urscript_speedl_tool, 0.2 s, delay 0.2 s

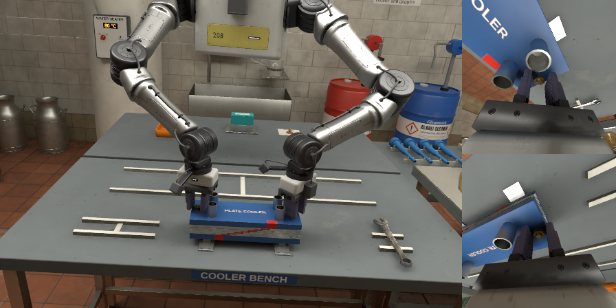R -63 510 849, 0 100 0, -97 0 26, 27. L 196 510 843, 0 100 0, 70 0 72, 27. Base. Camera 606, 2 39 92, 100 -5 0

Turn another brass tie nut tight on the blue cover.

speedl(in_tool([0.002, 0.001, -0.002, 0.00, 0.00, -0.11]), a=5) # right
rq_move(255) # right
speedl(in_tool([-0.001, -0.003, -0.004, -0.01, -0.01, -0.11]), a=5) # left
rq_move(255) # left
set_base([0.000, 0.000, 0.00])
